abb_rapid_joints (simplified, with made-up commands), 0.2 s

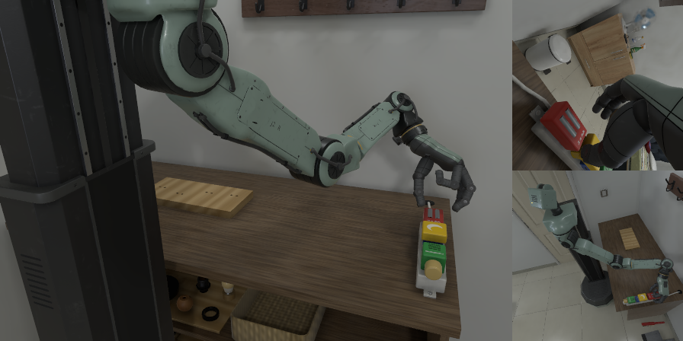R joints -67 48 57 -50 -108 40, 463 512 913, 2 -53 -85, 100 2 1, 60, tips 19 18 148, 31 97 150, 8 96 150, -14 50 76. Torso joints 596. Base. Camera 388 -468 1347, -36 86 -36, 93 37 -3
MoveAbsJ [-67.3,47.7,57.3,-49.8,-108.1,40.4], v10, fine, tool0;
g_MoveTo 59.7;
Set_thumb [19.2,17.6,148.4];
Set_index [30.9,96.5,149.9];
Set_middle [8.0,96.3,149.8];
Set_ring [-13.7,50.0,76.1];
Set_torso [596.2];
Set_base [0.0,0.0,0.0];

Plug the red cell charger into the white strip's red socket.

MoveAbsJ [-67.2,49.3,59.3,-50.9,-108.6,37.4], v200, fine, tool0;
g_MoveTo 78.0;
Set_thumb [19.2,6.9,148.4];
Set_index [30.9,107.2,149.9];
Set_middle [8.0,106.9,149.8];
Set_ring [-13.2,48.5,79.5];
Set_base [-0.1,0.0,0.0];
